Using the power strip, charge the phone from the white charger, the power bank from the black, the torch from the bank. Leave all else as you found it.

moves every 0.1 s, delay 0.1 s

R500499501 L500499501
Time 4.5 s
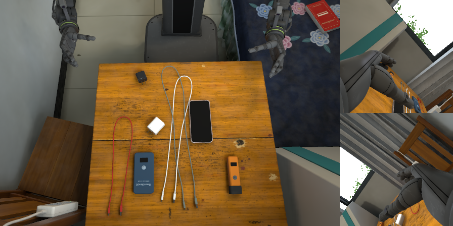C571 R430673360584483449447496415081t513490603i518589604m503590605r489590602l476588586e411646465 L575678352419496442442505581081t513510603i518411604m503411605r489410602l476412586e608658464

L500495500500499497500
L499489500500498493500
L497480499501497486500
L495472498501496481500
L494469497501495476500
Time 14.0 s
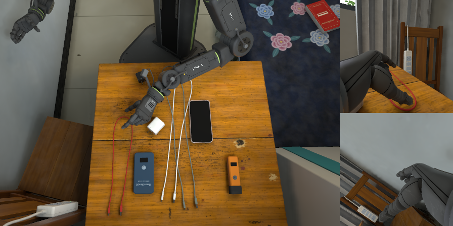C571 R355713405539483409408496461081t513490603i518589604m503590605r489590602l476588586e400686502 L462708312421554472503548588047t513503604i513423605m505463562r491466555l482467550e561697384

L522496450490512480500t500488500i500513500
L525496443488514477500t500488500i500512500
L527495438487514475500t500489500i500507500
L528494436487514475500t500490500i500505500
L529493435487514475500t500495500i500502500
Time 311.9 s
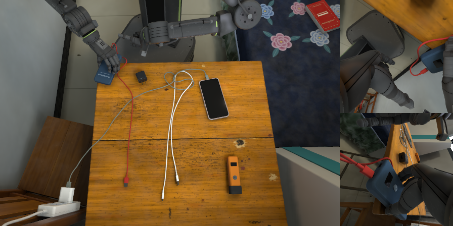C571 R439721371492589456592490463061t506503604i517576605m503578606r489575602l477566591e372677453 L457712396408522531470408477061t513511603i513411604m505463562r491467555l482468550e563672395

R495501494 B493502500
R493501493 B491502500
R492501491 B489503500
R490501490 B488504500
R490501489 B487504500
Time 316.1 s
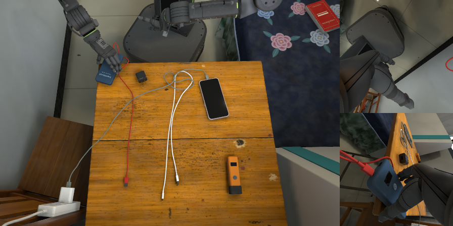C571 R440720372491589456592491462081t513489603i517586605m504586605r489587602l477586587e386667461 L476712416408522531470408477061t513511603i513411604m505463562r491467555l482468550e581668409

Rt502507502 L500500500501499500500t500492501i500503501e496477474
R500498501 L498500498504496502500t500486501i500508501e497485483
R500497501501500499500t502506501 L494501495507491504500t499485501i499511501
R500497501502500499500t502506501 L490502492511485507500t499487500i499513500
R501498501504500499500t501504500 L487502490515480509500t500487500i500513500
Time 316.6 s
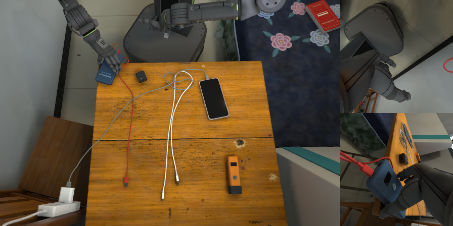C571 R440720372491590457592491462078t514495605i517586605m504586605r489587602l477586587e386667461 L474713415405519527474408471042t512496604i513421605m505463562r491467555l482468550e581660400

R501498501505500499500t500502500 L484502488517477510500t500486500i500513500
R501499501505500499500t500501500 L483502486519475511500t500487500i500513500
R501499501506500499500t500499500 L481502486519474511500t500491500i500512500
R500499501507500499500t499497500 L481502486520473512500t501498499i501505499
R500499501508500498500t499496500 L480502486520473512500t502486496i502516496m500500498r500499498l500499498
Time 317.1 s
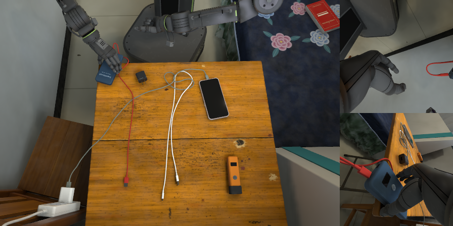C571 R440720372492593463592493462077t514496604i517586605m504586605r489587602l477586587e386666459 L467713409400502497500417444014t512479605i513441605m505463562r491467555l482468550e580665404

R500499501508500498500 L480503486520473512500t500499500i500503500m500500501r500499500l500499500e491520514
R500500502509500499500 L480502486520473512500t501492498i501508498m500500499r500500499l500500499e489522516
R500500501509500499500 L479502487520473512500t499505502i499495502m500500501r500500501l500500501e487524519
R501500501509500499500 L479501488520473512500t500494498i500506498m500500499r500501500l501500500e486528525
R501499501509500498500 L479501489520473512500t501483494i502517494m500500497r500500498l501500498e483531532
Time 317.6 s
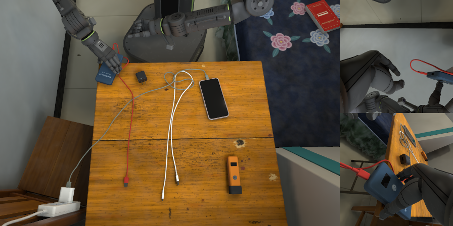C571 R440720373494597475592495461081t513493604i517586605m504586605r489587602l477586587e387664456 L459713402409491460537439430005t513473603i514448604m505463562r491466555l482467549e577673410

R501499502508500498500 L480502492520473512500t499504501i499496501m500500501r500500501l500500501
R500499502508500498500 L481503495520473511500t499510503r500500501
R500499502507500499500 L481502498520473511500m500500502
R500499501507500499500 L482502500520473512500
R500500501506500499500 L481502500521473512500
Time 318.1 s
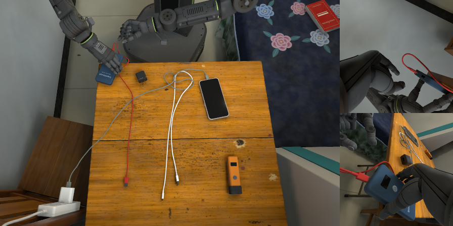C571 R440720374497599486592497461081t513493604i517586605m504586605r489587602l477586587e389663453 L452714398431495428570466437009t512476604i513445605m505463562r492466555l482467550e569686426

R500500501505500499500 L482502500520473512500
R500500501505500499500 L483502499519474511500
R501500501504500500500 L485501499517477510500
R501499501504500500500 L488501500514481508500
R501499501503500500500 L491500500511486506500
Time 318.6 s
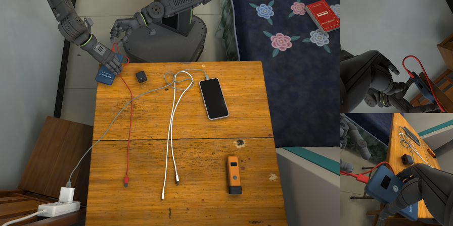C571 R440720374498600493592499461081t513493604i517586605m504586605r489587602l477586587e390663451 L446716397460509409591493460010t512477604i513445605m505463562r492466555l482467550e553695454

Ri501499500 L494500500507491504500
R500500500 L497500500503495502500
hold
L500499501
hold
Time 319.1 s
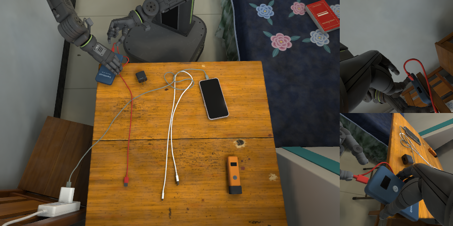C571 R440720374498600495592500461080t513493604i518586605m504586605r489587602l477586587e391662450 L444716397469514406595500469011t512477604i513445605m505463562r492466555l482467550e544695465

Rm499499500
hold
hold
R501500501
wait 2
Rt500501500
Rt500505500i500494500m500495500r500495500l500496502
Rt500505500
Rt500505500i500495500m500495500r500496500
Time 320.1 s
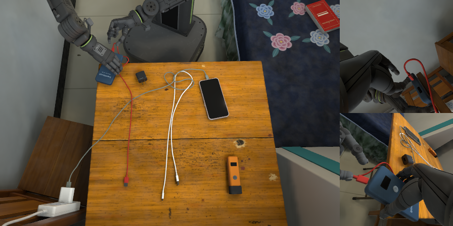C571 R441720374498600495592500460077t513495605i518584605m503585605r489585602l477585588e391663450 L444716397469514406595500469011t512477604i513445605m505463562r492466555l482467550e544695465

Rt500505500i500494500m500495500r500495500l500498501
Rt499505500i500494500m500495500l500498501
Rt499500500i500494500m500495500r500495500l500498501
Ri500493500m500495500r500501500l500496502
Ri500493500m500495500l500496502
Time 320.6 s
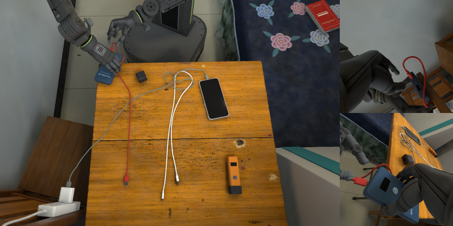C571 R441720374498600495592500461067t513499604i518578605m503579605r489579602l477581590e391663450 L444716397469514406595500469011t512477604i513445605m505463562r492466555l482467550e544695465

Ri500493500m500495500l500496501
Ri500493500m500495500l500495501
Rt500503501m500495500l500495500
Ri500493501m500495500l500498499
Rt501504501i500499501m500495500
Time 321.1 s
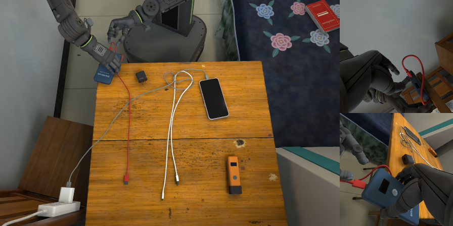C571 R441720374498600495592500461067t512494604i518574605m503575605r489581602l477570593e391663450 L444716397469514406595500469011t512477604i513445605m505463562r492466555l482467550e544695465

Rt501503501i500499500m500495500
Ri500501500l499498499
Rl500495500
Rm500495500l500494500
Rt500503501l500494500
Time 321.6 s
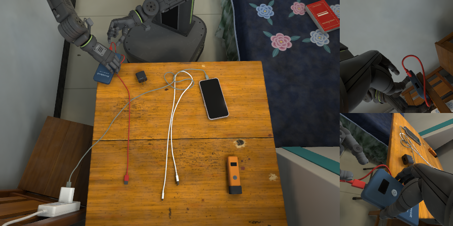C571 R441720374498600495592500461068t513493604i518574605m503574606r489581602l477567591e391663450 L444716397469514406595500469011t512477604i513445605m505463562r492466555l482467550e544695465

Rl500494500
Rl500495500
Rt500503501m500495499l500495500
Rm500498500l500495500
Rt500521503i500491500m500495499r500498500l500512500
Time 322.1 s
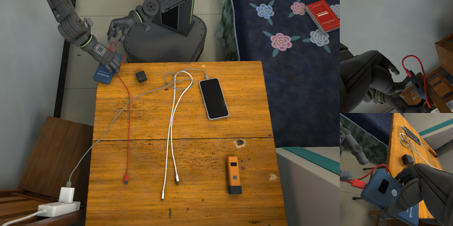C571 R441720374498600495592500461069t513492604i518574605m503573606r489581602l477559592e391663450 L444716397469514406595500469011t512477604i513445605m505463562r492466555l482467550e544695465

Rt501539500i499482499m500490498r500496500l500513500
Rt502551494i499476497m500486497r500494500
R501500500t503549494r500494500
Rt502547493r500494500
Rr500494500
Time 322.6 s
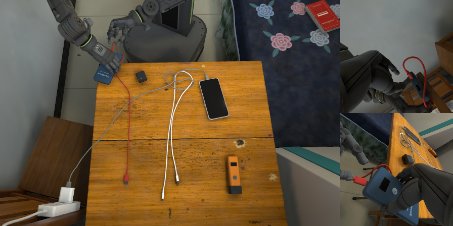C571 R440720374498600495592500461064t513499605i517575606m503575606r489577602l477569592e391663450 L444716397469514406595500469011t512477604i513445605m505463562r492466555l482467550e544695465

Rt502546493r501494500
hold
hold
Rr500494500
L500500500t500497500i500503500
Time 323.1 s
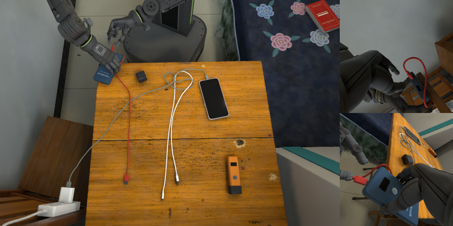C571 R441720374498600495592500461063t514499605i517576606m502575606r490576602l477570592e391663450 L444716397469514406595500469011t512477604i513445605m505463562r492466555l482467550e544695465

L500503500501501500500t501492498i501506498m500500499l501500499
R501501500 L498506500501502500500t500499500i500501500m499500500l501500500
L498510500502502499500t501495499i501504499m499500500
R501502501 L497511500502502499500t501484495i502515495m500500498r500500498l500500498
L497511500503502499500t500501501i500498501m501500500r500500501l500501500
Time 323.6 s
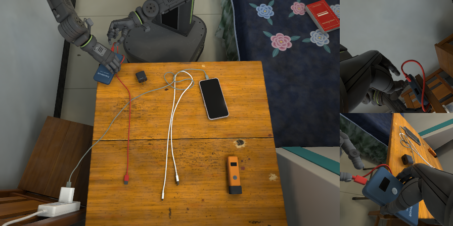C571 R441720374498600495592499461063t514499605i517575606m502575606r489576602l477570592e391663450 L443718397468515406595500468004t513473604i513448605m505464562r492466555l482467550e543696464

L498508500502502499500t500498500i500501500r500500501l500501500
Lt499508502i499493502r500500501l500500501
hold
Lt500506501
hold
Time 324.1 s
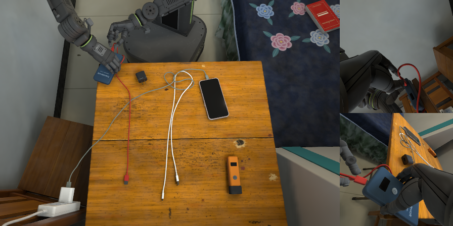C571 R441720374498600495592499460063t514499605i517575606m502575606r489576602l477570592e391663450 L442721397466518408594499466004t512472604i513449605m506463562r492466556l482467550e544696461

Lt500501500
Lt500498500
Lt500495500i500503500
L501500502
L502500502t500495500i500503500
L503499502t500500499i500503501
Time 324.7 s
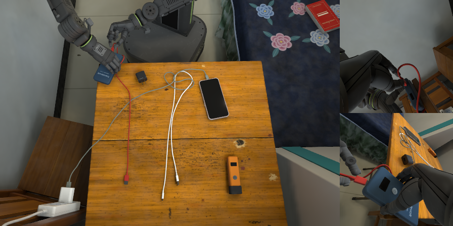C571 R441720374498600495592499460063t514499605i517575606m502575606r489576602l477570592e391663450 L442721397466518408594499466002t513471605i513450605m506463562r492466556l482467550e544696461

L503499500t500501500i500503501
L504499499t500502500i501505500
Lt500498500i501505499
L503500499t501485495i503516493m500500499r500500498l500500499
Lt504472487i506527484m500500497l500500498
